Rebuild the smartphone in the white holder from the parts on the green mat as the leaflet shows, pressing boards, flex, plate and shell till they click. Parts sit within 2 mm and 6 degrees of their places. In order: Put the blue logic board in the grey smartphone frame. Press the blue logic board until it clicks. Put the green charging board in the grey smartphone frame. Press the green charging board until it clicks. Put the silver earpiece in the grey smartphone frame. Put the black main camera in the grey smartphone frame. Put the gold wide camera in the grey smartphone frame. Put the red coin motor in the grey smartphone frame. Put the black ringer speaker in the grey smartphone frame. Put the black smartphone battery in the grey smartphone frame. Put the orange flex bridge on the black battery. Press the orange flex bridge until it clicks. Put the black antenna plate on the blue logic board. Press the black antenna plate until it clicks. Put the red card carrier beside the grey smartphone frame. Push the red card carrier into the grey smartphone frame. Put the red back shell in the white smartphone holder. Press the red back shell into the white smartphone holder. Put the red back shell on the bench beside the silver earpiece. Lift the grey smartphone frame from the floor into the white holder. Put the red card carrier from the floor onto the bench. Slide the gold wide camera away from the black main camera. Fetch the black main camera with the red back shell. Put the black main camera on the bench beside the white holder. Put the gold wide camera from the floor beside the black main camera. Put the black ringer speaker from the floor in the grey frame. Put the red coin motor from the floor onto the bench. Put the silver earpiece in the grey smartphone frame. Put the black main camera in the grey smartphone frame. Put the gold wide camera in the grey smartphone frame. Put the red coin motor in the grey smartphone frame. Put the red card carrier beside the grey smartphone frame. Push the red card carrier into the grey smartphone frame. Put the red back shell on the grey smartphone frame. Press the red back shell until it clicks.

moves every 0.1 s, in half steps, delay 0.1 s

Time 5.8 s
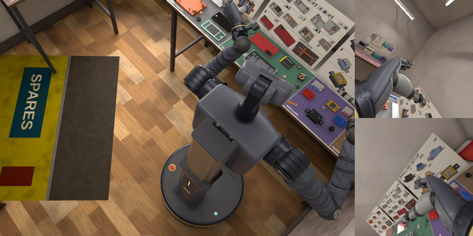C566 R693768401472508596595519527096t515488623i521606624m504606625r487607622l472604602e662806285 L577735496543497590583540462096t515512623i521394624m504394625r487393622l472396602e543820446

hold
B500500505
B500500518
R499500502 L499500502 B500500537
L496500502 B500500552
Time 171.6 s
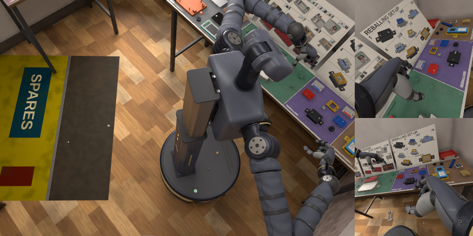C566 R655803351465561571590500544032t515515624i515579626m506543575r490540566l479539559e592762250 L664803452499597475400499499053t515499624i515407626m506456574r490460566l479461559e580764520

R493496496 B448500499
B453500499
B464500499
B479500499
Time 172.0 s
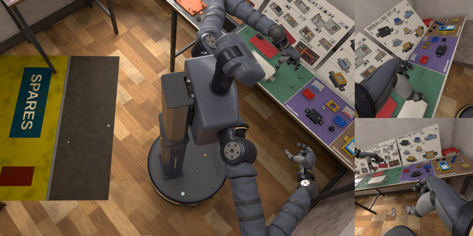C566 R633802346466562571590499544032t515515624i515579626m506543575r490540566l479539559e572762246 L641801447501597475400500499053t515499624i515407626m506456574r490460566l479461559e560764516

B493500503
B499500514
B498500530
R500500503 B496500545
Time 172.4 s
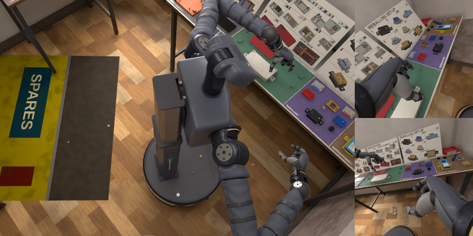C566 R629802346465562571590500544032t515515624i515579626m506543575r490540566l479539559e568762245 L636802447501597475400500498053t515499624i515407626m506456574r490460566l479461559e553764515

R495496503 B495500556
R497498503 L495498503 B494500565
B493500571
B492500574
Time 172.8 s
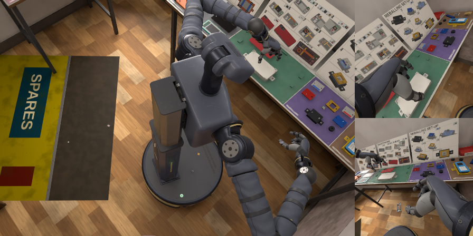C566 R630802362454562564581500558032t515515624i515579626m506543575r490540566l479539559e586762252 L621802463504597475402500482053t515499624i515407626m506456574r490460566l479461559e529764517

B492500573
R497498500 B493500570
L500500500 B494500563
B495500553
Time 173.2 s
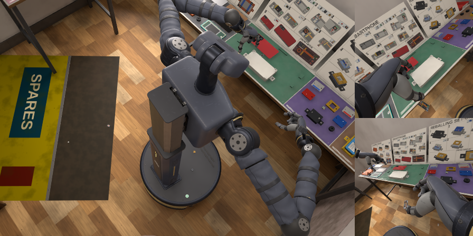C566 R628802384442562553567500574032t515515624i515579626m506543575r490540566l479539559e609762267 L597802480510597477408500461053t515499624i515407626m506456574r490460566l479461559e496764513

B496500541
R500500497 L501500498 B497500527
B499500512
R503500497 L503500497
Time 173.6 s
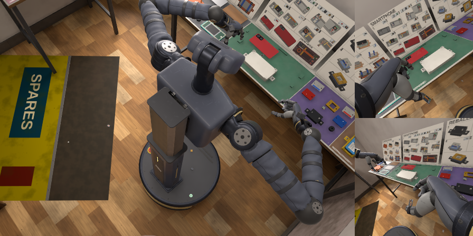C566 R625802396435562545557500582032t515515624i515579626m506543575r490540566l479539559e621762278 L582802488513597478413500450053t515499624i515407626m506456574r490460566l479461559e477764507

L504500498500500500500
hold
hold
hold
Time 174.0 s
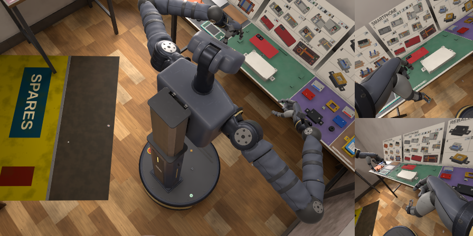C566 R625802396435562545556500583032t515515624i515579626m506543575r490540566l479539559e621762278 L582802488513597478414500449053t515499624i515407626m506456574r490460566l479461559e477764507

hold
hold
hold
hold
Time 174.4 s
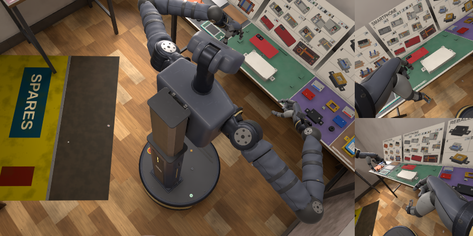C566 R625802396435562545557500582032t515515624i515579626m506543575r490540566l479539559e621762278 L582802488513597478414500450053t515499624i515407626m506456574r490460566l479461559e477764507

R513502488492500488500t500504500i500496500 L476504506
R531508477483500474500t500512500i500488500e494492495 L450508512500502500500
R546512463475498462500t500512500i500488500e494482492 L423512518500504500500
R554516457469498454500t500502500i500497500e495480493 L408516520500506500500
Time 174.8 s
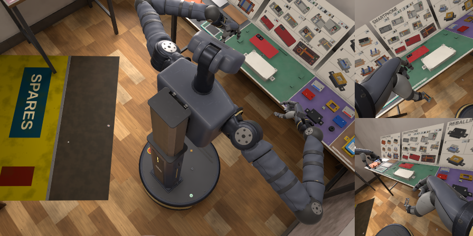C566 R629803393441570541557500582025t515519624i515575626m506543575r490540566l479539559e620761278 L577803489513597478413500450053t515499624i515407626m506456574r490460566l479461559e471763506

R557532454466498451500t501508498i501492498m500500498r500500498l500500499 L401520525500506500500
R554552457467496452500t500499500i500498500m500500499r500500499l500500501 L402526523500506500500
R540576466475492459500t500506499i500492499m500500499r500500499l500500499 L409540521500508500500
R523594477482488469500t501510498i501489497m500500497r500500497l500500498 L418556518502510501500
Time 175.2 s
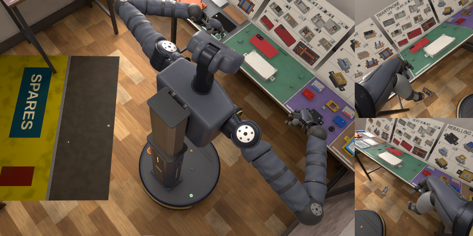C566 R641811383468593521555500584012t515527624i516565625m506543573r490540565l479539559e619758277 L557807494512597478411501454053t515499624i515407626m506456574r490460566l479461559e449755495

R509604487489488479500t500500501i500499500m500500501r500500501l500500501 L434574517505510504500
R498608493492488488500t500497501i499505501l500500501 L453590514506512505500
R495606496494488492500r500500502 L469600510507512504500
R494598498497488492500 L481604507509512502500
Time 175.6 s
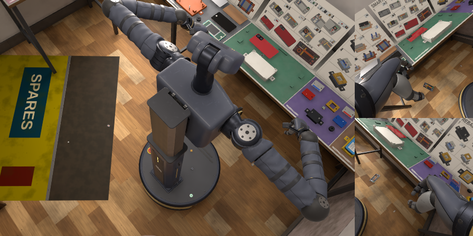C566 R644833379483598509547500588009t515529624i516562625m506543574r490540566l479539559e625756281 L542822497509598480408500461053t515499624i515407626m506456574r490460566l479461559e441749489

R494576498498490493500e533508535 L486600504507512504500e515516513
R497554497498494496500 L489594504507512504500
R497532497 L490580502506510502500
L494554500504506501500
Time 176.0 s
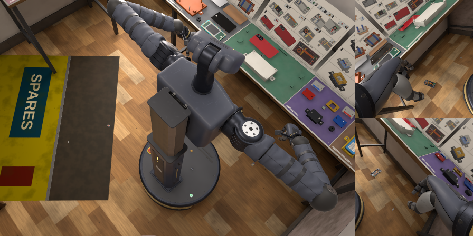C566 R644850379487599506541500591011t515528624i515565625m506544574r490540566l478539559e633756288 L539844499505599485405500469053t515499624i515407626m506456574r490460566l479461559e445755493

L496526502
hold
hold
hold
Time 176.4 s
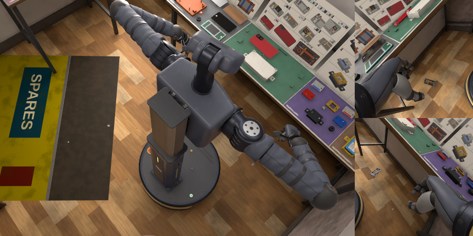C566 R643851379487599506541500591011t515528624i515565625m506544574r490540566l478539559e633757289 L538851499504599486404500472053t515499624i515407626m506456574r490460566l479461559e447759494

hold
hold
L499498502
hold
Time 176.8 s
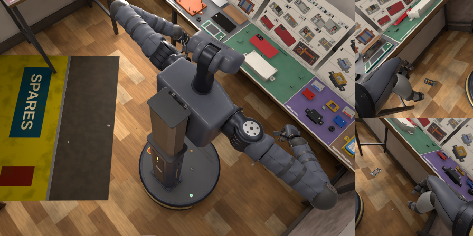C566 R643851379487599506541500591011t515528624i515565625m506544574r490540566l478539559e633757289 L538851499504599486404500472053t515499624i515407626m506456574r490460566l479461559e447758494

hold
hold
hold
R500502500 L500502500
